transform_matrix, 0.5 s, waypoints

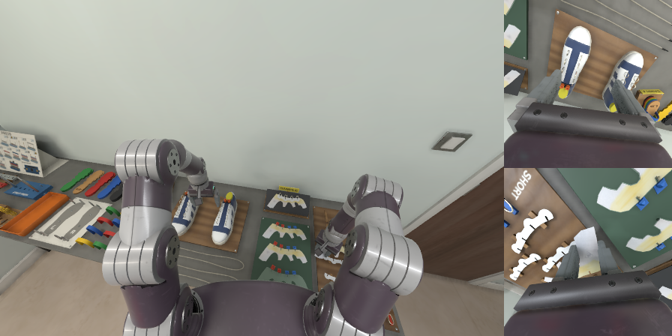R 335 -322 54, 0 0 -100, 64 77 0, 37. L 455 214 251, 0 0 -100, 0 100 0, 94. Base. Camera 25 1 882, 72 2 -69, 2 -100 0
right matrix: -0.771 0.637 0.002 0.335 0.637 0.771 -0.001 -0.322 -0.002 0.001 -1.000 0.054; gripper: 0.037
left matrix: -1.000 0.000 -0.002 0.455 0.000 1.000 0.001 0.214 0.002 0.001 -1.000 0.251; gripper: 0.094
base: 0.000 0.000 0.000

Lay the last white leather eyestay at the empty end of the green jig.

right matrix: -0.770 0.638 -0.001 0.263 0.638 0.770 0.002 -0.147 0.002 0.001 -1.000 0.055; gripper: 0.033
left matrix: -1.000 0.000 -0.001 0.455 0.000 1.000 0.000 0.214 0.001 0.000 -1.000 0.251
